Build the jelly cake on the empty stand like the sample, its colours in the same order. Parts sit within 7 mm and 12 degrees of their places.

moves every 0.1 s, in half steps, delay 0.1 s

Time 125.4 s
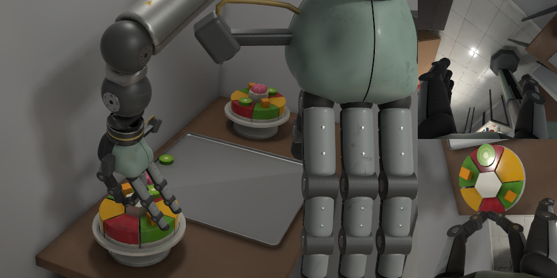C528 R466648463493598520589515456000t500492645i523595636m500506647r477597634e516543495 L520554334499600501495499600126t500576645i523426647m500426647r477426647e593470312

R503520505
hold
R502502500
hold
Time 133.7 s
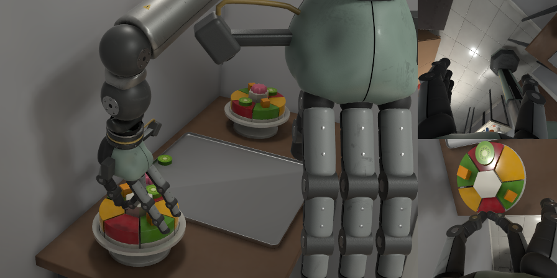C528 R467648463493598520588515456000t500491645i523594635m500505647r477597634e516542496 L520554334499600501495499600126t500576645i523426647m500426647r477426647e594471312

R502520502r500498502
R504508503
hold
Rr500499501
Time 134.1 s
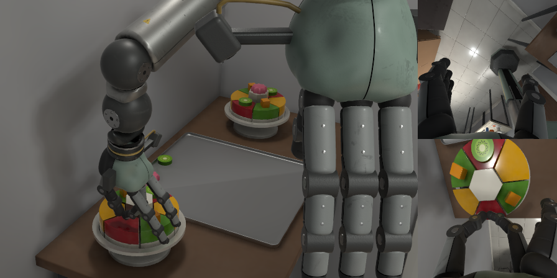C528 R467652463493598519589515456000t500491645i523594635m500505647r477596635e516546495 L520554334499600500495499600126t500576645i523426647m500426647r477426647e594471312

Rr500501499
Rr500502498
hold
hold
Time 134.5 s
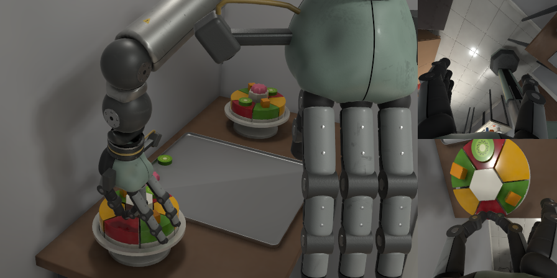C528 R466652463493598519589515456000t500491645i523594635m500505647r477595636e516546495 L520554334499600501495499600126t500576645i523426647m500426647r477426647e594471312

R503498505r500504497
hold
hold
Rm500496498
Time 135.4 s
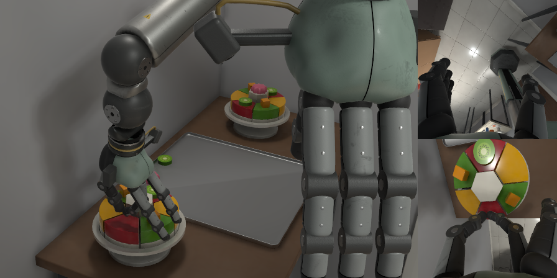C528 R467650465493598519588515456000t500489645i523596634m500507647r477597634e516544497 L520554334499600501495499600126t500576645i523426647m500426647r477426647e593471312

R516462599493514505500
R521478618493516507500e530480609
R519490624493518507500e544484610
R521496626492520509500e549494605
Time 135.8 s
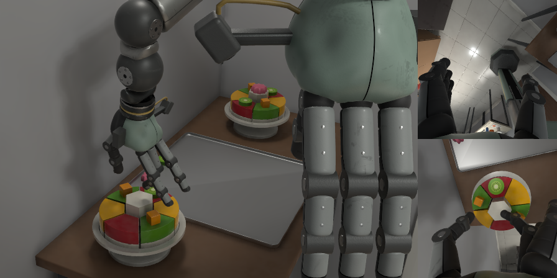C528 R469643483491598516583516447050t500465645i523603629m500533647r477597634e521538519 L520554334499600501495499600126t500576645i523426647m500426647r477426647e594471312

R521498624492522509500r500504497e558498601
R521498624492522509500e562498591
R521498626494522511500e569494586
R521500624494520511500r500504496
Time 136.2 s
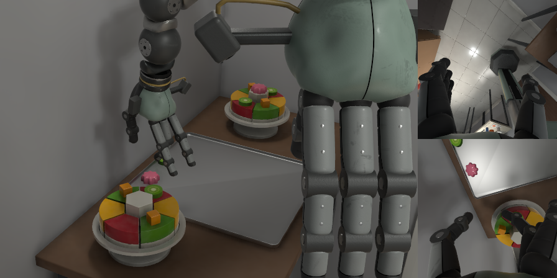C528 R473642510487598512573518434054t500463645i523603629m500535647r477598633e534537542 L520554334499600501495499600126t500576645i523426647m500426647r477426647e593471312

R521502624494520511500
R520504620496520509500r500504497
R521520616496518509500r500502498
R518544607496514509500r500504496
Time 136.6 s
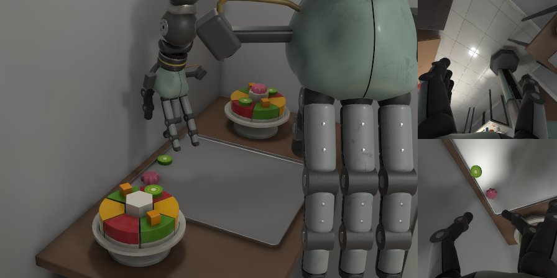C528 R477644541480597510559520422054t500463645i523603629m500535647r477600631e553538559 L520554335499600500495500600126t500576645i523426647m500426647r477426647e593471312

R517568585499510506500r500502498
R511588551499506504500e490534490
R504584521
R501560504500502502500
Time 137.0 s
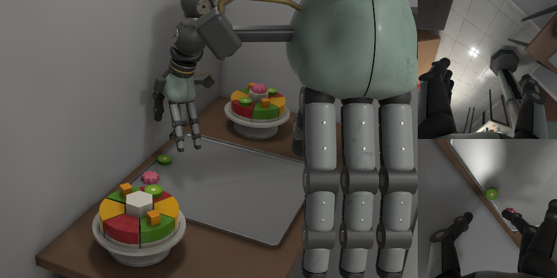C528 R480660557477597510552521417054t500463645i523603629m500535647r477603629e554545559 L520554335499600500495500600126t500576645i523426647m500426647r477426647e593470312

R502534498
hold
hold
hold
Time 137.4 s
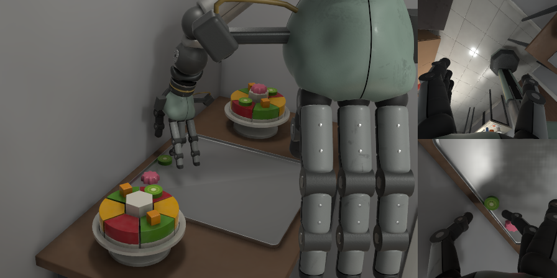C528 R480667557477597510552521417054t500463645i523603629m500535647r477603629e553547558 L520554334499600500495500600126t500576645i523426647m500426647r477426647e593470312

hold
hold
hold
R501498496
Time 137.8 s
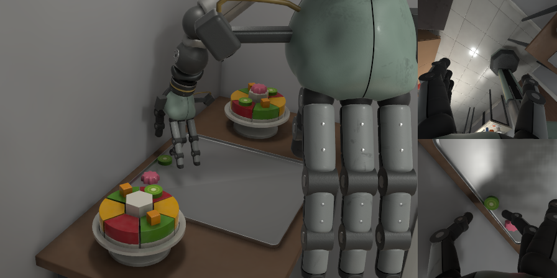C528 R480666557477597510552521417054t500463645i523603629m500535647r477603629e553547558 L520554334499600500495500600126t500576645i523426647m500426647r477426647e593470312

R501498494
hold
hold
hold
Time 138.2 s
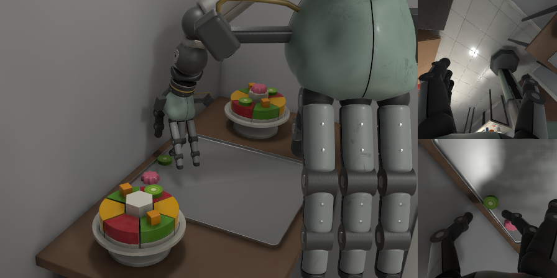C528 R480667556477597510552521417054t500463645i523603629m500535647r477603629e553547558 L520554334499600500495500600126t500576645i523426647m500426647r477426647e593470312

R500510500t500503500m500496500
R500522500t500505500m500495500
R502524500t500505500m500494500
R502520500t500505500m500494500
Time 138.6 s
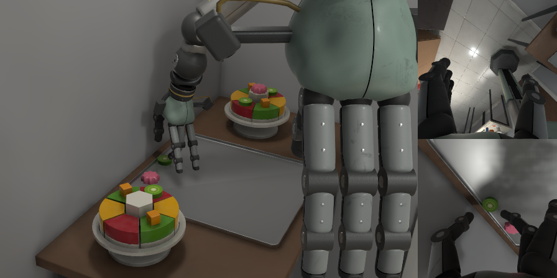C528 R479670556477597510552521417048t500466645i523603629m500532647r477603629e552549557 L520554334499600500495500600126t500576645i523426647m500426647r477426647e593470312

R502516498t500505500m500494500
R502510498t500505500m500494500
Rt500506500m500494500
Rt500506500m500494500
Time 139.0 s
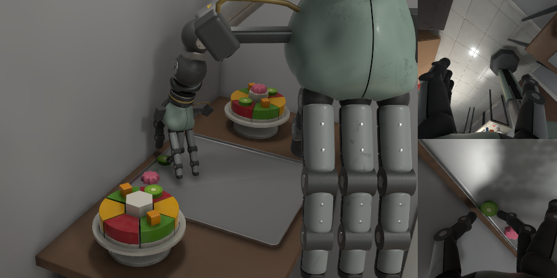C528 R479673556477597510552521417036t500471645i523603629m500525647r477603629e551551555 L520554334499600500495500600126t500576645i523426647m500426647r477426647e593470312

Rt500506500m500494500
Rt500506500m500494500
R500496500t500506500m500494500
R500492500t500506500m500494500
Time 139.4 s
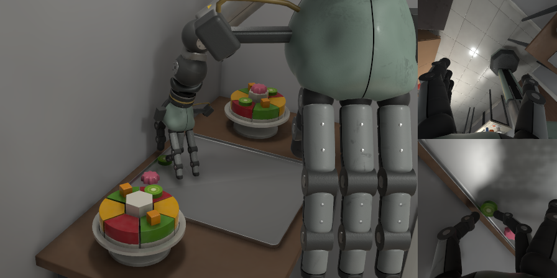C528 R479673556477597510552521417021t500478645i523603629m500517647r477603629e551551555 L520554334499600500495500600126t500576645i523426647m500426647r477426647e593470312

R502480498t500506500m500494500
R504462499t500506500m500494500
R502434500t500506500m500494500
R502406500t500506500m500494500
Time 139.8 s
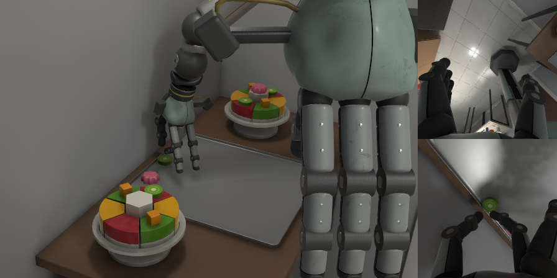C528 R479665556476597510552521417008t500485645i523603629m500510647r477603629e553547558 L520554334499600500495500600126t500576645i523426647m500426647r477426647e593470312

R502386498t500506500m500494500e528446526
R499380494t500506500e527448521
R497392471500498500500t500506500e512462510
R493408442502496500500t500502499m500496498e496470499
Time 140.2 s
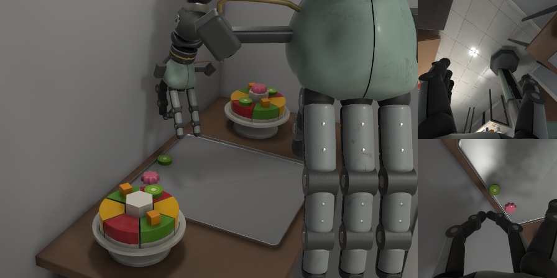C528 R479641554476597510552521417000t500490645i523603629m500506648r477603629e560536564 L520554335499600500495500600126t500576645i523426647m500426647r477426647e593471312

R486444410502494500500t500503499i500497503m500495498r500497503e472482485
R484480389500492498500i500495504r500495504e449492470
R484496377500490498500t500503499i500495504m500495498r500495504
R486498379500490500500
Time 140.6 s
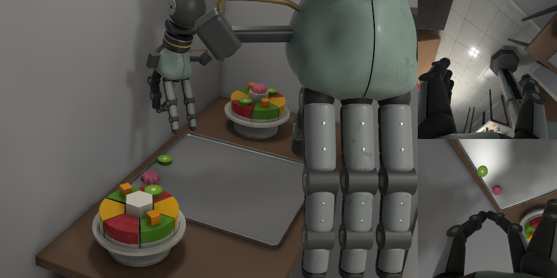C528 R476634535476597509556522420000t500491645i523599632m500505647r477599632e555534561 L520554334499600500495500600126t500576645i523426647m500426647r477426647e593470312

R486498377500490500500i500497502r500497502
R486498381500490500500
R486498379500488500500r500498502e433498434
R486498381500488500500i500499501
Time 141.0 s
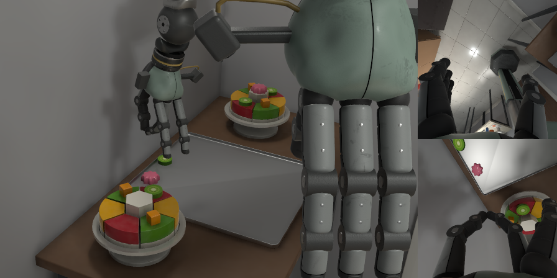C528 R473634509475597508562522425000t500491645i523596634m500505647r477596634e542535550 L520554334499600500495500600126t500576645i523426647m500426647r477426647e593470312

R484498379500490500500
R486500381498490500500
R486502379498490500500
R486508390500492500500e452506412
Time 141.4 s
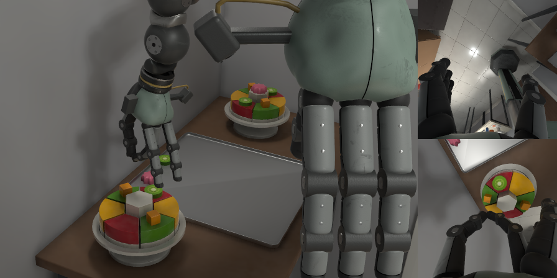C528 R469634479475597505569522431000t500491645i523595635m500505647r477595635e526536530 L520554334499600500495500600126t500576645i523426647m500426647r477426647e593471312

R489536406500492500500
R493564431
R500568469
R501552494500498502500
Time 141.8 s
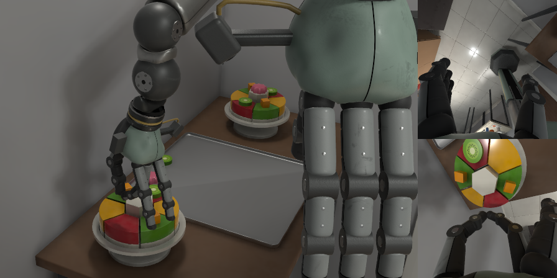C528 R467645463476597505571521433000t500491645i523595635m500505647r477595635e520542516 L520554334499600501495499600126t500576645i523426647m500426647r477426647e593470312

R501534504
R504518503t500502499m500496498
R504508503
hold
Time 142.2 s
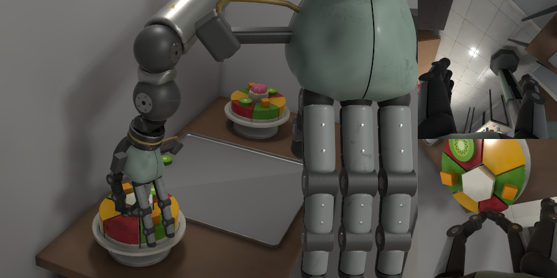C528 R467651464475597505572522434000t500491645i523595635m500505647r477595635e520545515 L520554334499600500495500600126t500576645i523426647m500426647r477426647e593470312

hold
hold
hold
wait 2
R504498503
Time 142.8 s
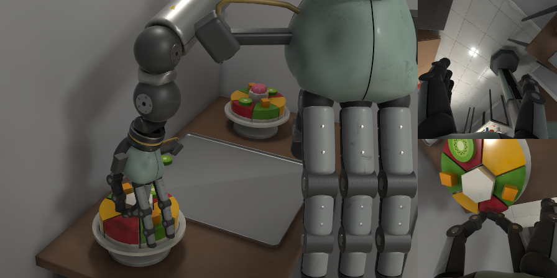C528 R467651464475597505572522434000t500491645i523595635m500505647r477595635e520545515 L520554334499600500495499600126t500576645i523426647m500426647r477426647e593470312

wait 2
R502498502
hold
R503492507500502500500t500499499i500501500m500500499r500501499
R503482515498504500500t500488500i500503497m500512500r500503497
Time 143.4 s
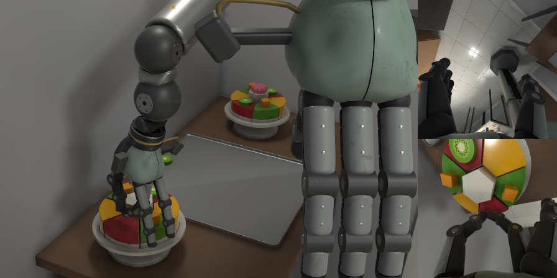C528 R467651464475597505572522434000t500491645i523595635m500505647r477595635e521545515 L520554334499600500495499600126t500576645i523426647m500426647r477426647e593470312

R504476535498512498500t500479500i500506495m500525500r500506495
R506476564497524495500t500475500i500506494m500528500r500507494
R508480589495536493500i500505496r500505496
R511486604494542491500e526490556
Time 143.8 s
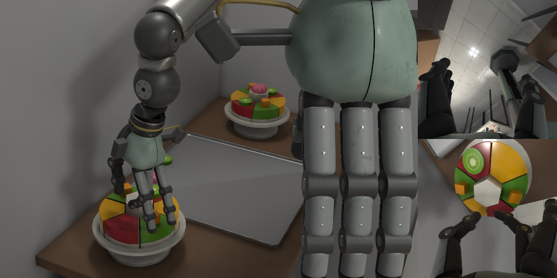C528 R467647472477597506565520427032t500475645i523600631m500525647r477600631e523543521 L520554334499600501495499600126t500576645i523426647m500426647r477426647e593470312

R510490610491548492500m500503500e532494559
R510494610489550492500m500501500e534498557
R511500612489552492500e533502551
R510502612489552494500
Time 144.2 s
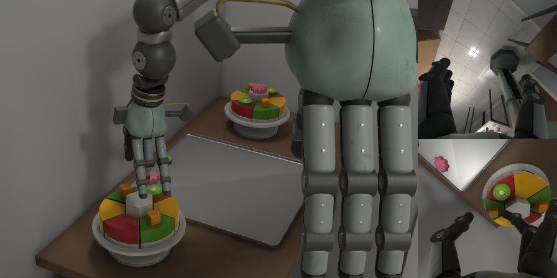C528 R469645495485599506537511408052t500464645i523603629m500534647r477603629e529542535 L520554334499600500495499600126t500576645i523426647m500426647r477426647e593470311

R510510608489550496500
R512520610489550496500
R511534604490546498500
R509552591492538500500
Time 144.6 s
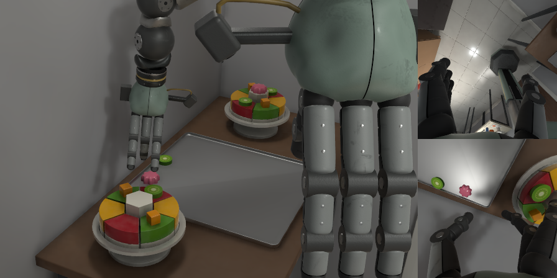C528 R471648522491600501495501400053t500464645i523603629m500534647r477603629e540545547 L520554334499600500495500600126t500576645i523426647m500426647r477426647e593470311

R508570575494528501500
R507578550496518501500
R503568525498510500500
R504550513
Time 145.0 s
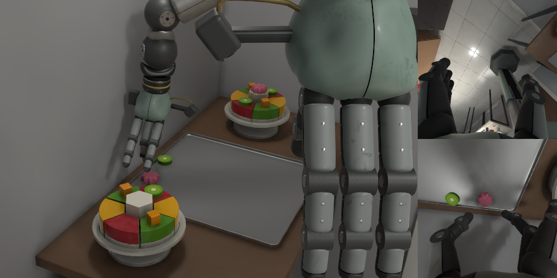C528 R472664536492600498476496403053t500464645i523603629m500534647r477603629e541554546 L520554335499600500495500600126t500576645i523426647m500426647r477426647e593470311

R502526500
R502510498
R502500498500500502500
hold
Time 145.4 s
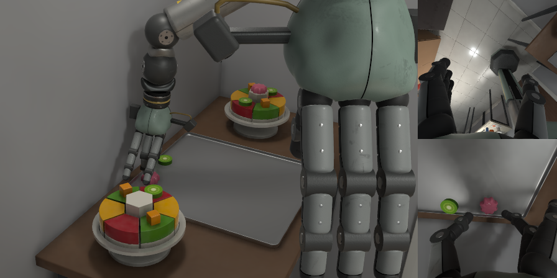C528 R472669537492600498475496403053t500464645i523603629m500534647r477603629e540556544 L520554334499600500495500600126t500576645i523426647m500426647r477426647e593470311

hold
hold
hold
R501498496
hold
